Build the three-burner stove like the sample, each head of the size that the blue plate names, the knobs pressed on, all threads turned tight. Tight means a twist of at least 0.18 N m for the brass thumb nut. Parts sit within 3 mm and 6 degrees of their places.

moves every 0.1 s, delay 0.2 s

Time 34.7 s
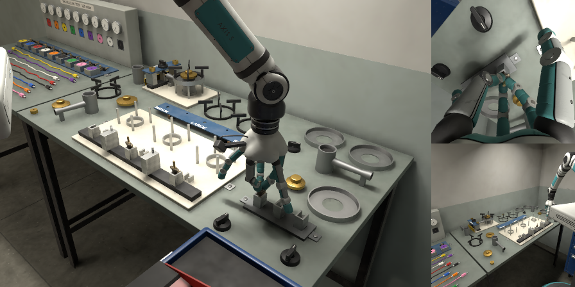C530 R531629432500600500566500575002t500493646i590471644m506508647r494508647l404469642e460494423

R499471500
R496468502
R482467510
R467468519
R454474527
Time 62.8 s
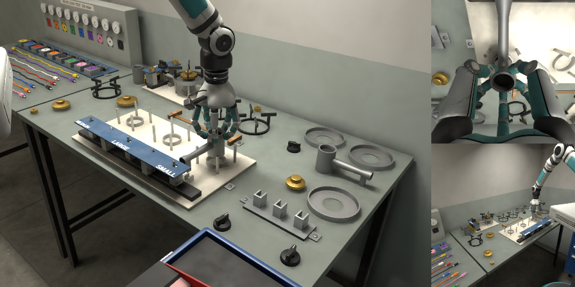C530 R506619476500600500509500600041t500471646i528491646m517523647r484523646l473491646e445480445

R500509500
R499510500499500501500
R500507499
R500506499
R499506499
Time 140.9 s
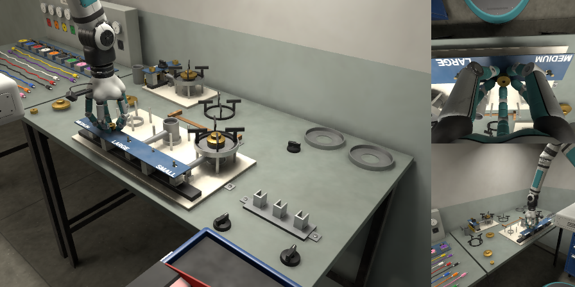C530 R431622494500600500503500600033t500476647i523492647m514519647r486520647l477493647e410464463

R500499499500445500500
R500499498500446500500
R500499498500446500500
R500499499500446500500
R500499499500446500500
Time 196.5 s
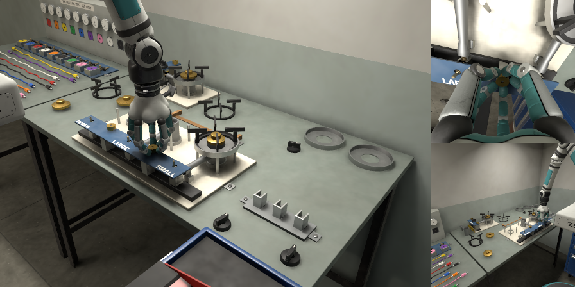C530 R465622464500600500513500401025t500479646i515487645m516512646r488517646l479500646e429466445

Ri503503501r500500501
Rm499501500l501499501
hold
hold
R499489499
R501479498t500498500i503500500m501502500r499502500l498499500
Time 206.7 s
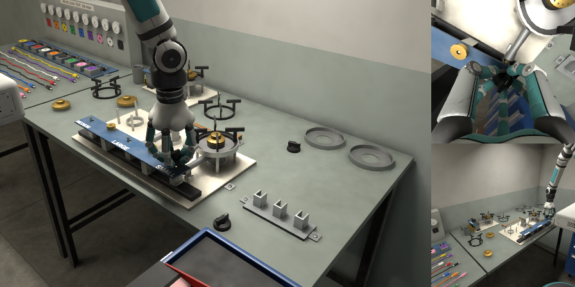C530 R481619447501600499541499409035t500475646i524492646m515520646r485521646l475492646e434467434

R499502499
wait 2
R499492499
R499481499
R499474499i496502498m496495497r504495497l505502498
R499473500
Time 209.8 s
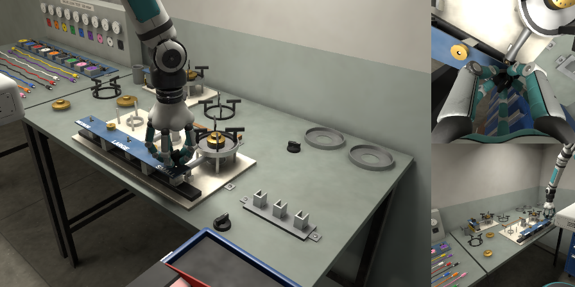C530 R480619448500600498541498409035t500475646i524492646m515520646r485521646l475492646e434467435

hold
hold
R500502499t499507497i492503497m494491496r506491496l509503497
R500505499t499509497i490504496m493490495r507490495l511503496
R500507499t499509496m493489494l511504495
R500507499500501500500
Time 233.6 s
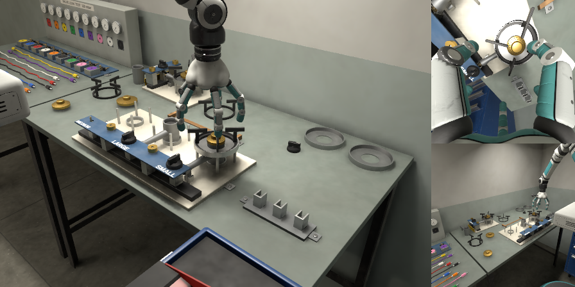C530 R502600464500600500581500441137t500424647i572476647m545562646r455562647l428476647e434466438

B541486501
B546484500
B549483500
B551482501
B552482501
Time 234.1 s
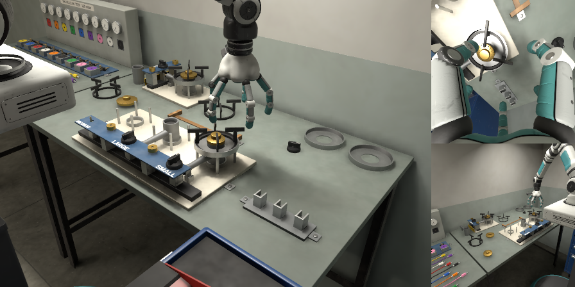C530 R522600475500600500581500441137t500424647i572476647m545562646r455562647l428476647e452466449

B551482501
B550483500
B547484500
B544485501
B538487501
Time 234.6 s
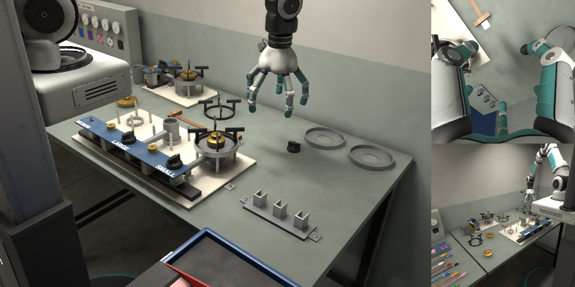C530 R545601489500600500581500441137t500424647i572476647m545562646r455562647l428476647e478465463

B533489500
B526491500
B519493501
B511496500
hold
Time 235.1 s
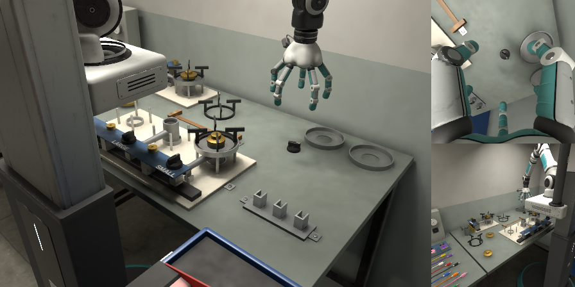C530 R564600500500600500581500441137t500424647i572476647m545562646r455562647l428476647e495465474

hold
hold
hold
hold
R510504497
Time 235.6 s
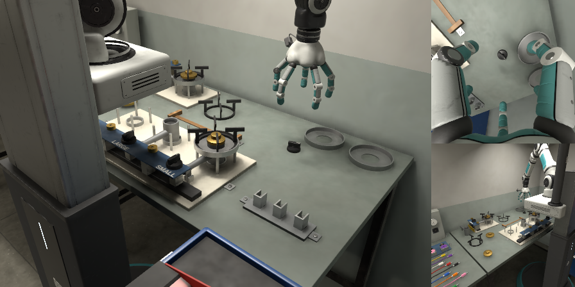C530 R565600500500600500581500441137t500424647i572476647m545562646r455562647l428476647e498465475

R522508493500499500500
R538514488500497500500
R549518485500495500500
R555522484500494500500
R556523483500494499500
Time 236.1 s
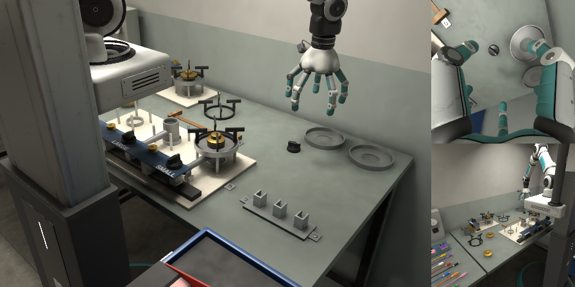C530 R575604498500600500582500443137t500424647i572476647m545562646r455562647l428476647e505471475

R556525483500495499500
R554528484
R549532486
R542533488
R528530492
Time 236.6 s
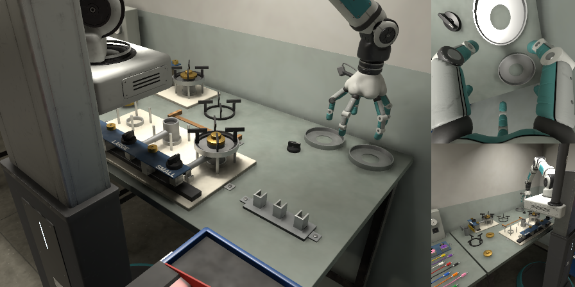C530 R607619489499600500587501451137t500424647i572476647m545562646r455562647l428476647e523497472

R514525496
R505514499
hold
R499498500
hold
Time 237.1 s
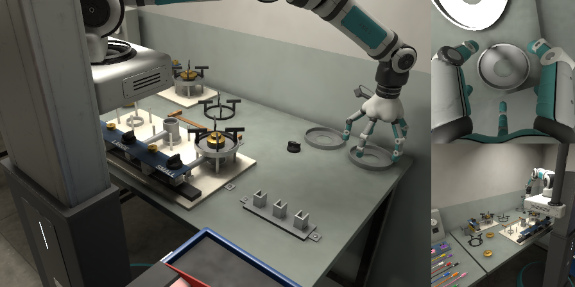C530 R618632485499600500587501451137t500424647i572476647m545562646r455562647l428476647e530520470

R499499500
R499505500
R498512500
R498517501
R499518501
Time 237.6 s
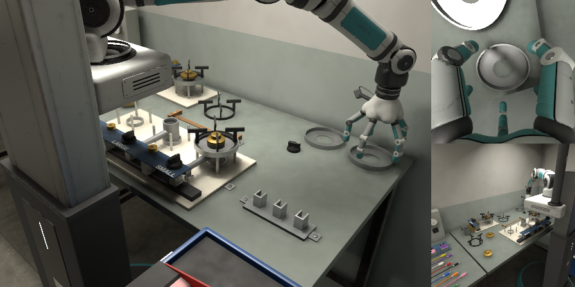C530 R619633485500600500587500450137t500424647i572476647m545562646r455562647l428476647e530521470

R499515500
R499510499
R498505500
hold
hold
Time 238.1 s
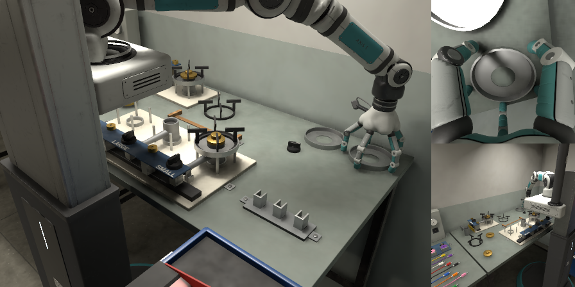C530 R618642486500600500587500450137t500424647i572476647m545562646r455562647l428476647e531528470

Rt500502500i499501500m499498500r501499500l501500500
Rt500506500i496502500m497495500r503497500l504501500
Ri495502500
Ri495501500m496495500r503496500l504502500
Ri495501500m496495500r503496500l504502500
Rt500501500i495501500m496495500r503496500l504502500
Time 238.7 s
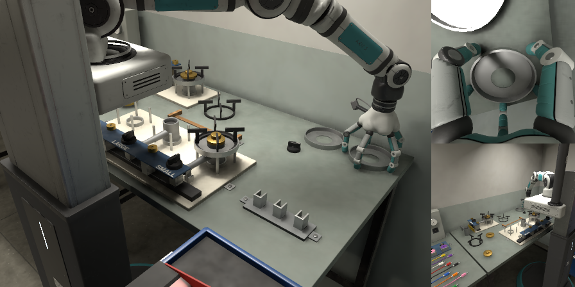C530 R618642486500600500587500450129t500428647i569478647m543558646r457560647l430477647e531529470

Rt500502500i495502500m496495500r503496500l504501500
Rt500503500i495502500m496495500r503496500l504501500
Rt500504500i499500500m499500500r503496500l499500500
Rt500501500r499500500
Rt500503500i493502500m495494500r504495500l507502500
Rt500508500i486505500m491487500r508489500l514505500
Rt500512500i482507499m488483499r512484499l519506499
Rl517506500
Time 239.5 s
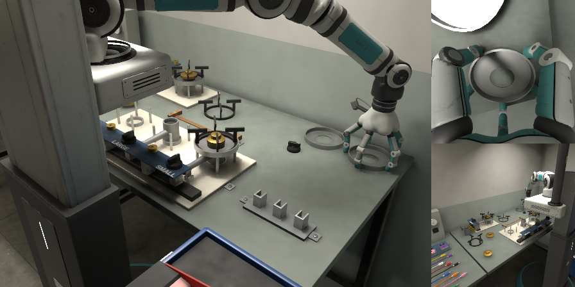C530 R618642486500600500587500450117t500432646i562479646m538552646r461554646l435479646e531529470

Rm489485499l517506500
Rr511486500
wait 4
R498497500
hold
hold
hold
R498489500
R498477500
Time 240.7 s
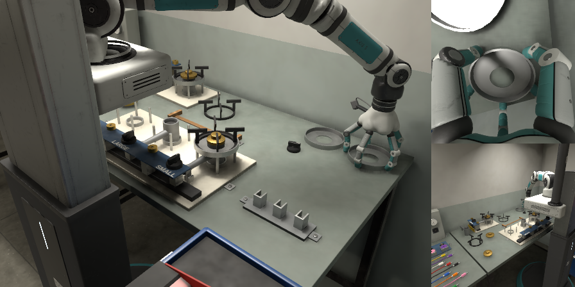C530 R618642486500600500587500450116t500432646i562479646m538552646r461553647l435479646e531528470

R494461500
R489452500500499500500
R484446500
R480449500
R482460500
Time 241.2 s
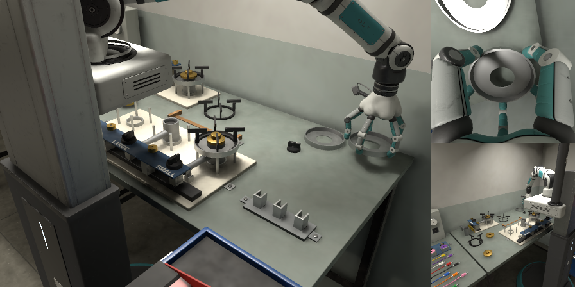C530 R617631486500600500587500451116t500432646i562479646m538552646r461553647l435479646e529513470

R486474501
R492487501
R497495500
hold
hold
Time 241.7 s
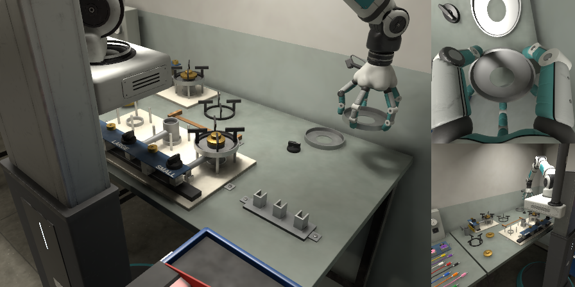C530 R609610486500600500587500451116t500432646i562479646m538552646r461553647l435479646e523495470

hold
B497504500
B493512500
Rm490485499r512487499l517507500 B488521500
B484529500
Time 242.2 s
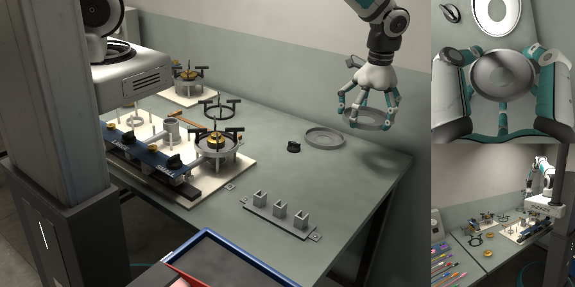C530 R609610486500600500587500451116t500432646i562479646m538552646r461553647l435479646e522495470

B480536500
B477542500
B474547500
B471551500
B470553500
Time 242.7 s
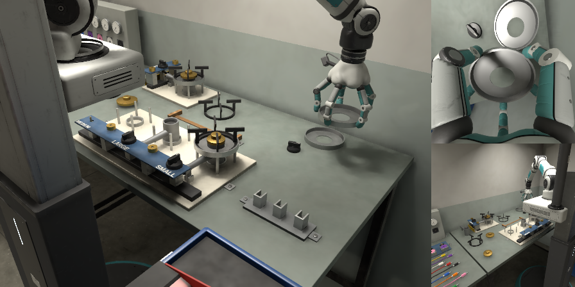C530 R590610490500600500587500451116t500432646i562479646m538552646r462554647l436479646e504495474

B469555499
B469555499
B470553500
B472550500
B474546500
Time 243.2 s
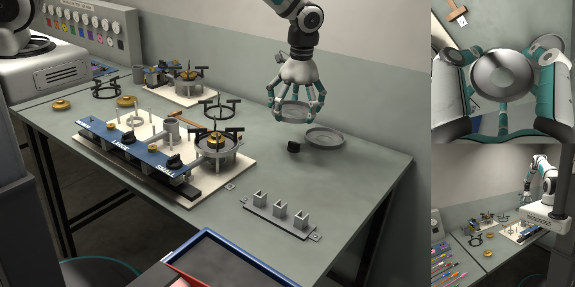C530 R558610496500600500587500451116t500432646i562479646m538552646r462554647l436479646e472495480

B477541500
Ri483508499m489485499r510486499l517505500 B481535500
B485528500
B489520500
B493511500
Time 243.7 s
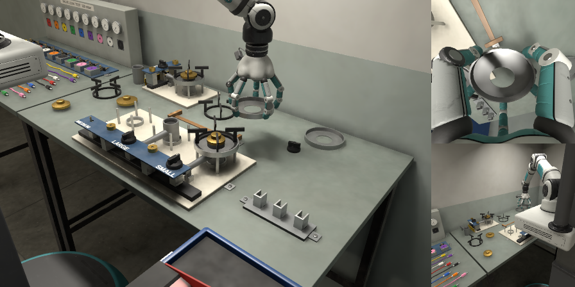C530 R531610502500600500587500451116t500432646i562479646m538552646r462554647l436479646e445495486

hold
hold
hold
hold
hold
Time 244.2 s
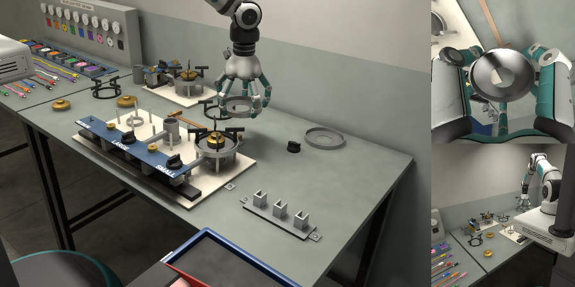C530 R525610503500600500587500451116t500432646i562480646m538552646r461553647l436479646e439495487

hold
hold
hold
R491492500
R480486501
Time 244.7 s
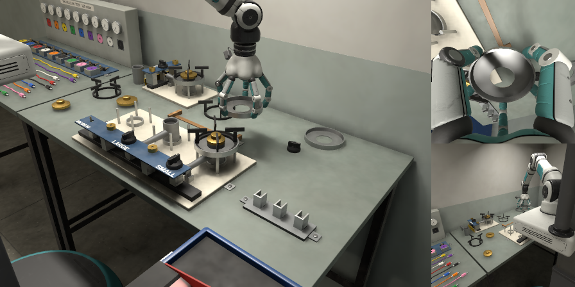C530 R525610503500600500587500451116t500432646i562480646m538552646r461553647l436479646e439495487

R463484502
R448488503
R440491503
R438495503
R437500503
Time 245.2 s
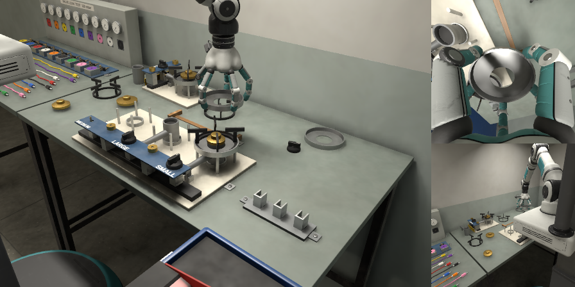C530 R508605504501600500587500451116t500432646i562480646m538552646r461553647l436479646e431481487

R439507503
R446518502
R456527502
R473528501
R488523500
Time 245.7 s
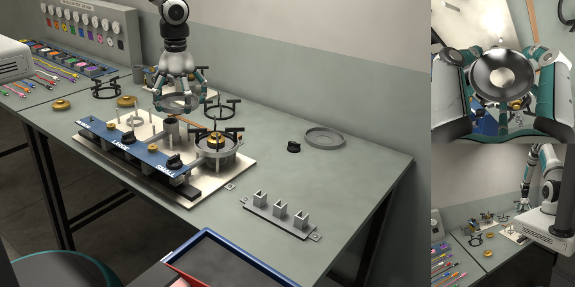C530 R477610506501600500587499451116t500432646i562480646m538552646r461553647l436479646e417467489

R497513499
hold
R499499499
hold
Rr512487499l516507500
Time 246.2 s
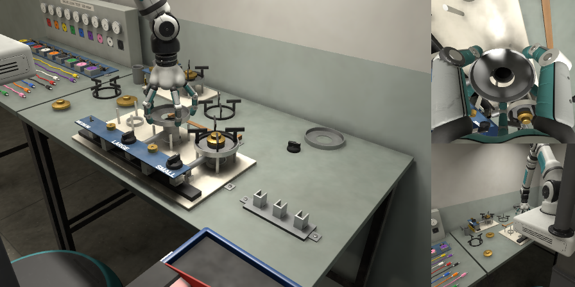C530 R472618506500600500587500451116t500432646i562480646m538552646r461553647l436479646e420470491

hold
R500499500
hold
R500499499
hold
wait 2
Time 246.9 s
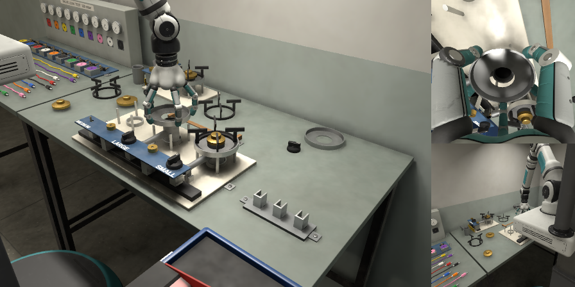C530 R472618506500600500587500451116t500432646i562480646m538552646r462554647l435479646e420470491

R500501500
R501503500
R501504499
R500504499
R500505499i483509499r511486499l517505500
R499506500
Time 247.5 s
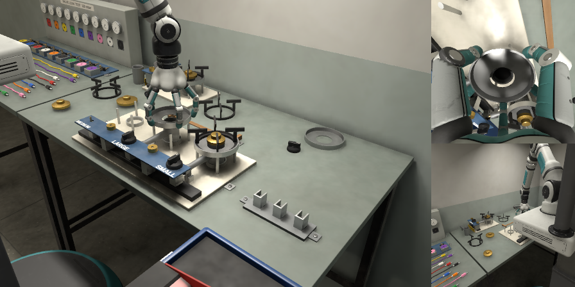C530 R473620506500600500587500451116t500432646i562480646m538552646r462554647l435479646e421471491

R499506500
R499506499
R500506499
R499506499
R499503500
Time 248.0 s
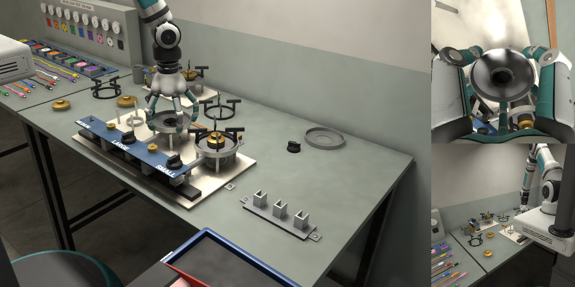C530 R473624506500600500587500451116t500432646i562480646m538552646r462554647l436479646e423473491

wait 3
R499500499t500505500i491504500m494493500r506493500l508503500
Rt500500501i500500501m500500501r500500501l500500501
Rt500499500i501500500m501500500r500501500l499500500
Rm501500500
Rt500499500i501500500m500500499r500500499l499500500
Rt500499500m500501500r499501500
Rt500495500i505498500m503504500r497504500l495498500
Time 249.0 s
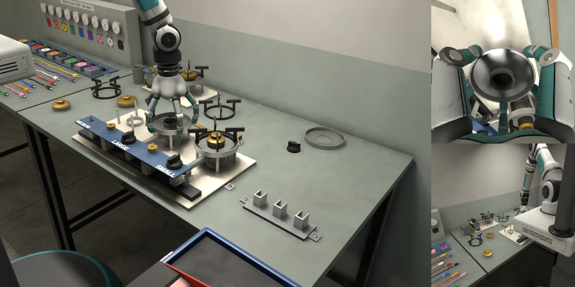C530 R473625506500600500587500451119t500431647i564479647m539553647r461555647l434478647e424474492

Rt500494500i507498500m505507500r496505500l494498500
Rt500496500i506498500m504506500l496498500
Rr498502500l499500500
hold
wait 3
R500489500
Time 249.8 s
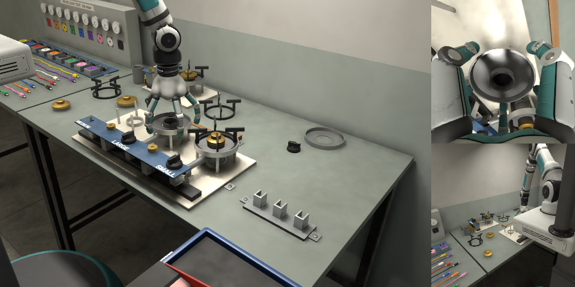C530 R473626506500600500587500451133t500425647i571477647m544560646r456560646l429477647e424475492

R499479501
R496472507
R492471517t500504500i499500500m498498500r501498500l501500500
R486474533500503500500t500507500i496502500m496495500r503495500l505501500
R481480548500507500500t500510500i492503500m495493500r505493500l508502500
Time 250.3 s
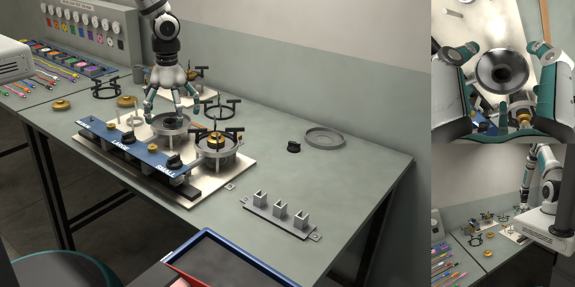C530 R473618508500600500587500451133t500425647i571477647m544560646r456560646l429477647e420470491

R478486555500511501500t500510500i490503500m494491500r506491500l510503500
R477491557500514501500i489503500m493491500r507491500l511504500
R478495557501517500500t500504500i489503500m493490500r507490500l511504500
R478498557501519500500t500503500i489504500m493491500r507490500l511504500
R477499557501519500500t500505500i489504500m493490500r507490500l511504500
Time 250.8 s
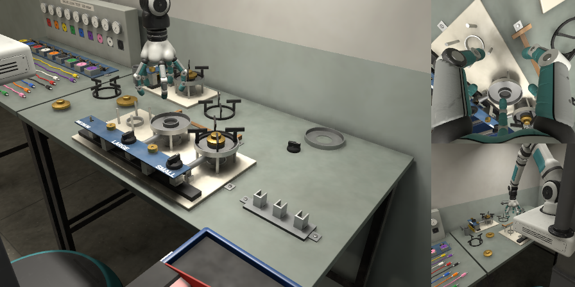C530 R462609536500600499577500436107t500438647i559481647m536549646r464550646l441481647e410465502

R477499557501519500500t500507500i489504500m493490500r507491500l511504500
R478498557501519500500t500508500i489504500m493490500r507491500l511504500
R478499556501519500500t500509500i490503500m497496500r503496500l510503500
R478499556500519500500t500510500i495501500m497496500r503496500l505501500
R478499557500520500500t500511500i496501500r502497500l504501500
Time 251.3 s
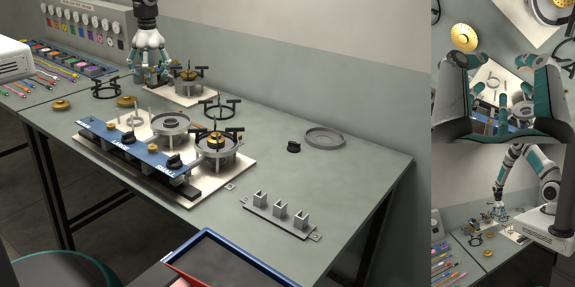C530 R450608567500600500550500413079t500447647i544486647m526535646r474536646l456486647e404469516

R478499557501520500500t500502499i495501499m497496499r503496499l504501499
R478499556501519500500t500508498i485505496m491488496r509487496l515505496
R478499556501519500500t500502500i499500500m499499500r501499500l501500500
R478500556501518500500t500504499i496501499m498497499r502497499l504501499
R478503556501516500500t500501501i507498502m504505502r496506502l493498502
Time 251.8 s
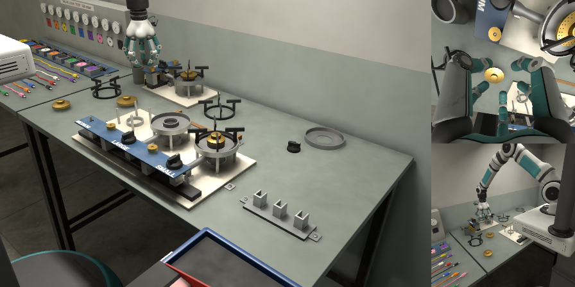C530 R438608598500600499516499401058t500458646i532489645m520528645r480528645l468489645e398478531

R479506556501513500500
R480512552501509500500t500500501
R482517546501505500500
R488520530
R494519515
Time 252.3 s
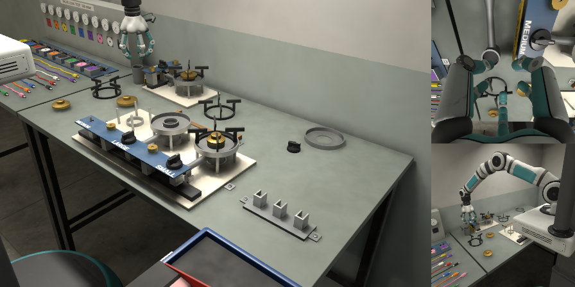C530 R427613628500600499492499400063t500460646i537488647m523531646r477532646l462488647e392495546

R499511504m500501500
hold
hold
hold
hold
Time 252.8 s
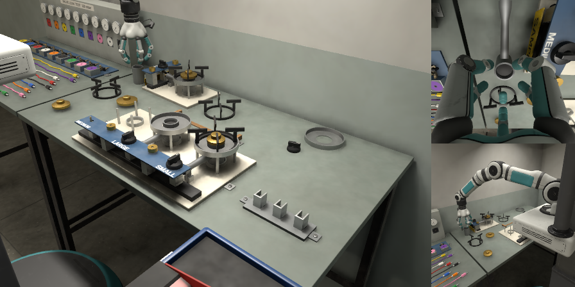C530 R424619635500600500491500400064t500460647i538488647m523532646r476532646l462488647e391507552

hold
hold
R501498497
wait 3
R501506499
R501513499
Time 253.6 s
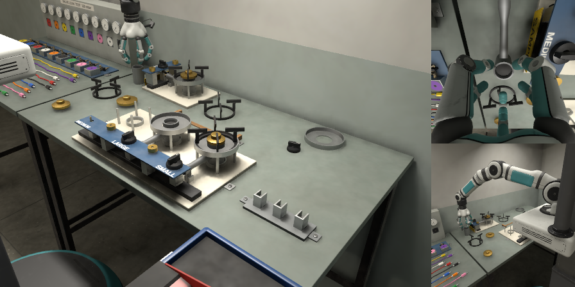C530 R425619635500600500491500400064t500460647i538488647m523532646r476532646l462488647e391507551

R501518498
R501518499
R501515499
R500510498
R500504498
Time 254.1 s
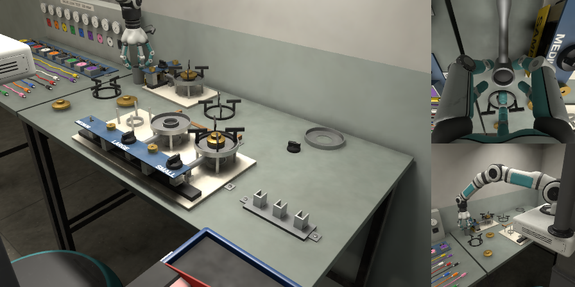C530 R425626635500600500491500400064t500460647i538488647m523532646r476532646l462488647e392512553

hold
hold
Rt500502500i498501500m500499500r501499500l502501500
Rt500505500i495502500m498496500r503496500l505502500
hold
Rt500505500i495502500m497497500r503496500l505501500
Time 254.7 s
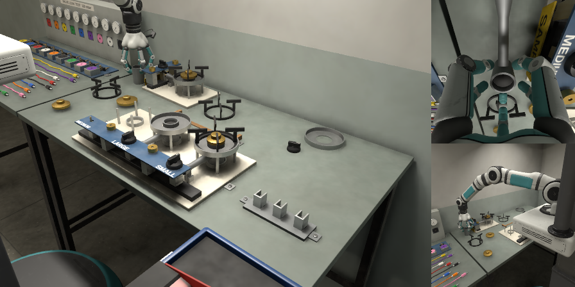C530 R425629635500600500491500400063t500461647i537488647m523532646r477532646l463488647e392514553

Rt500505500i495502500m497497500r503496500l505501500
Rt500505500i495501500m497497500r503496500l505501500
Rt500505500i495501500m498496500r503496500l505502500
Rt500505500i495501500m498496500r503496500l505502500
Rt500499500i499500500m498496500r503496500l501500500
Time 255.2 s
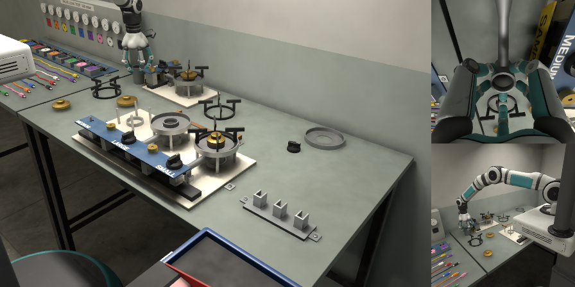C530 R425629635500600500491500400048t500469647i530490647m519527646r481526646l470490647e392514553

Rt500499500m497496501r499500500
Rt500507497i490503496m495494497r505493496l509503496
Rt500515494i481506491m491488493r510487492l518506492
Rt500519491i476508487m487483488r514481488l524509487
hold
Rt500516492r513481489l523507488
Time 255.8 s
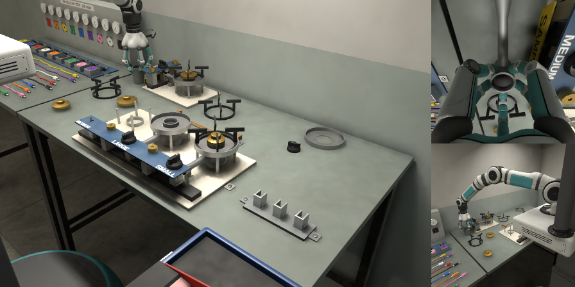C530 R425629635500600500491500400042t500471646i528491647m517523646r483524646l472491647e392514553

Rt500516493i477506489
hold
R500497499
R500488499
R500476498
R501459493
R502448486
R504444475
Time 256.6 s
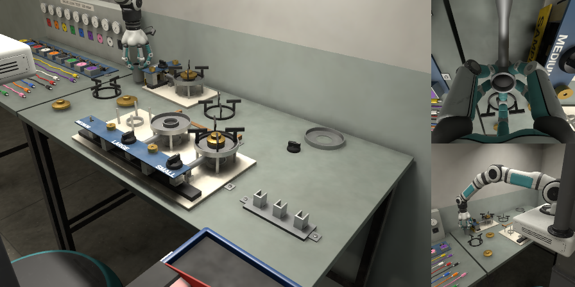C530 R425625635500600500491500400042t500472646i527492646m517523646r483524646l473491646e392510552

R505450463
R507461452
R507472444499499501500
R508483440499490500500i477505488m488483490l522507489
R508491442500478500500
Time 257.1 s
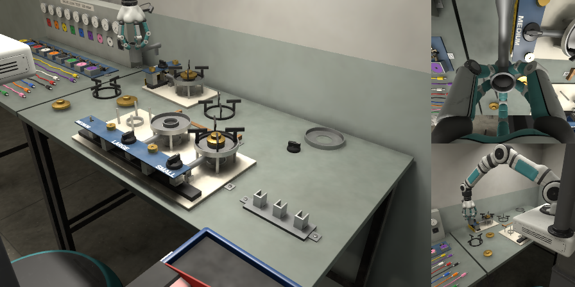C530 R427600620501600501491501400042t500472646i527492647m517523646r483524646l473491646e391484540

R507497451500466500500
R506500461499457500500
R504501467499452500500
R504500468499451500500
R504499468500451500500
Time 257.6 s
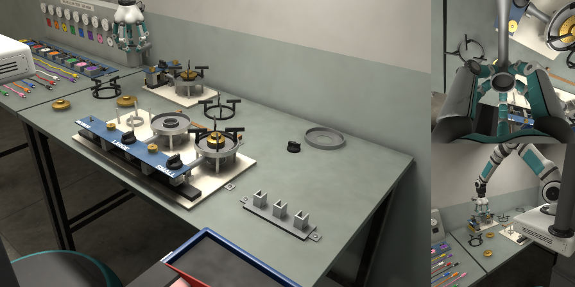C530 R431596593500600501537500407042t500472646i527491646m517523646r483524646l473491646e391468525

R504500468500451500500
R505501469500451500500
R505501469500451500500
R504501468499451500500
R504501469499451500500
